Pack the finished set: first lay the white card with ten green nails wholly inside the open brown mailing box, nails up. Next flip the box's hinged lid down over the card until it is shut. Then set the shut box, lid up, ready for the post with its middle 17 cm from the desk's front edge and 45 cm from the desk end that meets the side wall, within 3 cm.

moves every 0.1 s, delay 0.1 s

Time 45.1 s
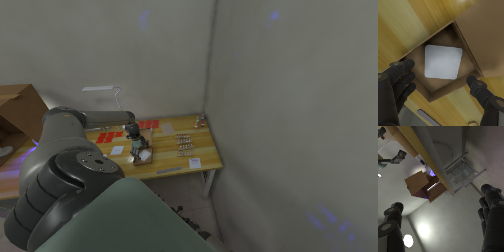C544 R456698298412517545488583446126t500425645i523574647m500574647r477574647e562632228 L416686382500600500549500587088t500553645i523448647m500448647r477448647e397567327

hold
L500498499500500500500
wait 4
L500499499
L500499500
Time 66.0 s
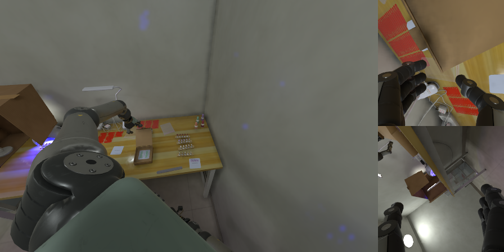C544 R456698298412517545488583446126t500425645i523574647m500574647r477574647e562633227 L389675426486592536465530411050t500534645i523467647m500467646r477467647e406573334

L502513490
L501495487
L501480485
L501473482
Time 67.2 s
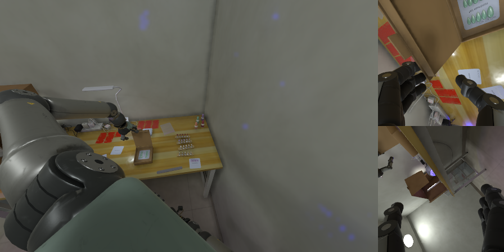C544 R456698298412517545488583446126t500425645i523574647m500574647r477574647e562632228 L394661399486592537465530411050t500534645i523467647m500467646r477467647e387546318

L506503457
L506509459499502500500
L506514461499504501500
L507519464499506502500
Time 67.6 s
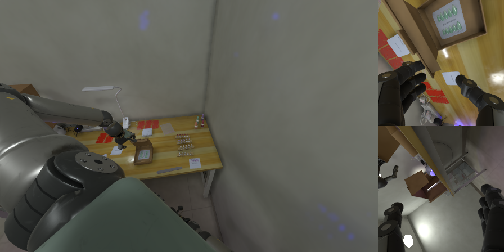C543 R456698298412517545488583446126t500425645i523574647m500574647r477574647e562633228 L397662381486592537464530412050t500534645i523467647m500467646r477467647e384538312

L508523468499508503500
L512527473498509504500
L516529478498510504500
L519530484499510504500
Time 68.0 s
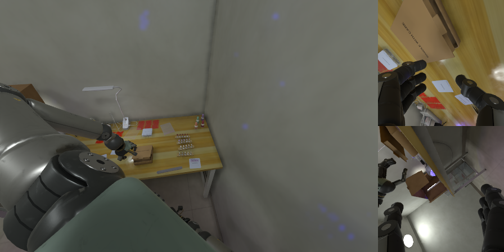C543 R456698298412517545488583446126t500425645i523574647m500574647r477574647e562632228 L401672368486592536453526416050t500534645i523467647m500467646r477467647e385540313

L519529489499509504500
L516524494499507503500
L511518496500505501500
L505510497
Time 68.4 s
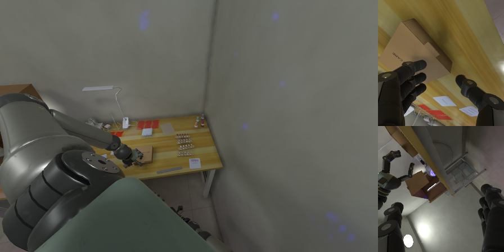C544 R456698298412517545488583446126t500425645i523574647m500574647r477574647e562632228 L409686363486592536441521423050t500534645i523467647m500467646r477467647e388552319

hold
L501499499
hold
hold
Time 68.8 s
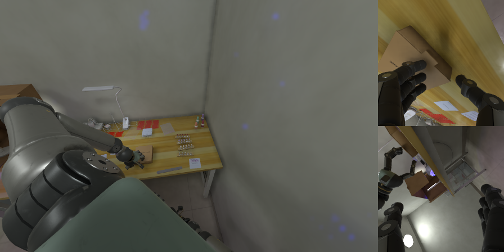C543 R456698298412517545488583446126t500425645i523574647m500574647r477574647e562633228 L410688363487592537440522423050t500534645i523467647m500467646r477467647e388553319

hold
L500500499
L500502499
L500503498
L500499499
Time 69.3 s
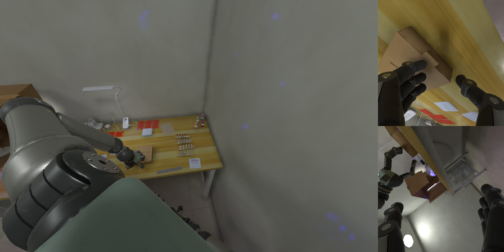C543 R456698298412517545488583446126t500425645i523574647m500574647r477574647e562632228 L410689363487592537440522423050t500534645i523467647m500467646r477467647e388554319

hold
hold
hold
hold
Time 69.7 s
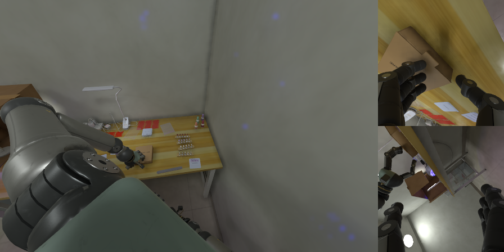C543 R456698298412517545488583446126t500425645i523574647m500574647r477574647e562632228 L410688363487592537440522423050t500534645i523467647m500467646r477467647e388553319

hold
L500484498500500501500
L500472498
L500478499
hold
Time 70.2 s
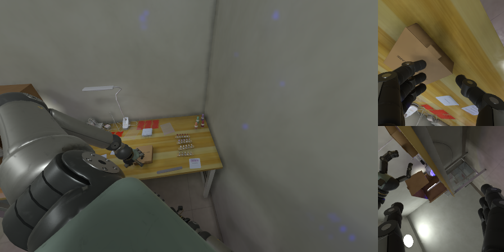C543 R456698298412517545488583446126t500425645i523574647m500574647r477574647e562632228 L410681363486592537439521423050t500534645i523467647m500467646r477467647e386548317

L500499499
hold
hold
hold
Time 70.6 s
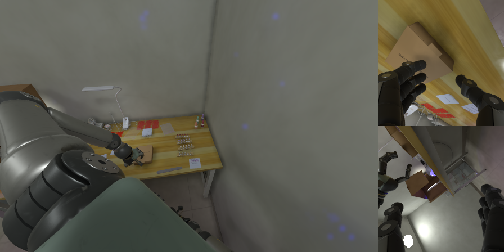C544 R456698298412517545488583446126t500425645i523574647m500574647r477574647e562632228 L410681363486592537439521423050t500534645i523467647m500467646r477467647e386547317

Lt500504501i500496501m500496501r500496501
Lt500522501i500479501m500479501r500479501
Lt500545495i500461497m500457497r500461497
Lt500558484i500447489m500446488r500440484
Lt500550480i500454485m500455485r500449482
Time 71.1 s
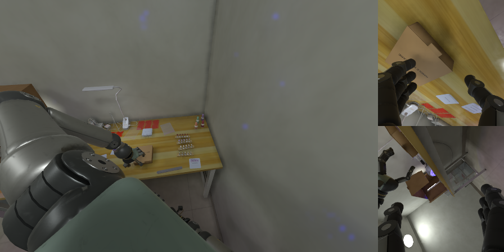C544 R456698298412517545488583446126t500425645i523574647m500574647r477574647e562632228 L410681363486592537439521423121t500568644i523432646m500430646r477431646e386547317

Lt500533482i500469485m500472486r500467483
Lt500517488i500482488m500483489r500487490
Lt500509494m500490493
Lt500506495
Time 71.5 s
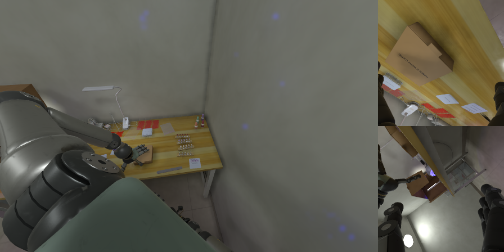C544 R456698298412517545488583446126t500425645i523574647m500574647r477574647e562632228 L410681363486592537439521423126t500597630i523401631m500401631r477400630e386547317

Lt500504496
L501499501499503500500t500496502i500504502m500504502r500504502
L502498506498508502500t500492506i500508505m500509505r500508504
L504497512497515503500t500489509i500511507m500512507r500510506
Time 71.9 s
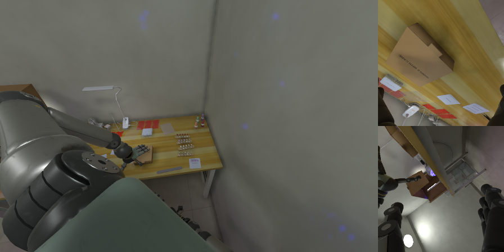C543 R456698298412517545488583446126t500425645i523574647m500574647r477574647e562632228 L410681364487592536437520425126t500600627i523401631m500400630r477403632e386547317

L506497517496521504500t500490509i500511508m500512508r500510507
L506497520495525505500t500490508i500511507m500510507r500505504
L507497522495527506500t500496503m500505503r500505504
L507497522495527506500t500495504m500504503r500504503
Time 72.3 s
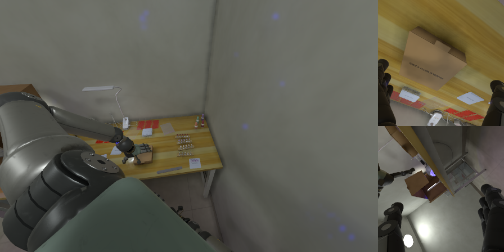C544 R456698298412517545488583446126t500425645i523574647m500574647r477574647e562632228 L412680372492594533415511449126t500589636i523413639m500413639r477412638e387549318

L506497520495525505500t500498501m500501501r500502501
L505497515496519504500t500495503i500503502m500503502r500503502
L504497511497514503500t500498501i500500501m500501501r500501501
L502498506498508502500t500497502m500502501r500502501
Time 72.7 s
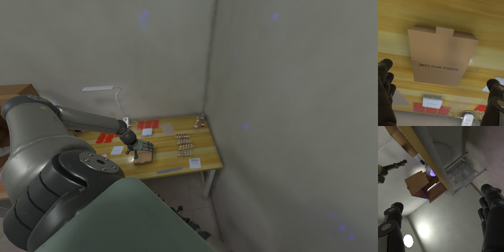C544 R456698298412517545488583446126t500425645i523574647m500574647r477574647e562632228 L415680380496596528402501481126t500585639i523417641m500416641r477416641e389553320

Lt500501499i500499499m500501500r500501500
Lt500501500m500501500
Lt500501500m500499500r500499500
Lm500499500
L500505500
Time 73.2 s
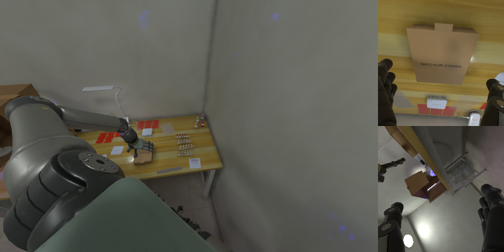C544 R456698298412517545488583446126t500425645i523574647m500574647r477574647e562632228 L415680381496596527401500484126t500586639i523416641m500417641r477417641e389553321

L500517502
L500525502t500495503i500502502m500505503r500505503
L500524501i500503503
L500520500t500495503i500504503
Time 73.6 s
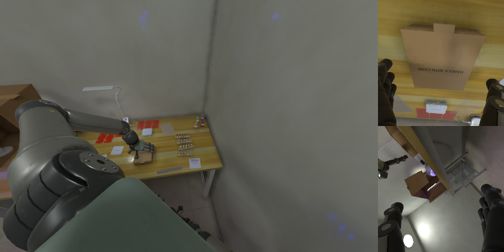C544 R456698298412517545488583446126t500425645i523574647m500574647r477574647e562632228 L414688382496596527401500484126t500584640i523417641m500418642r477418642e392560323

L501518499i500501500
L500513499t500494503i500503501m500503502r500504502
L500506499t500499500i500502501m500501500r500501500
hold
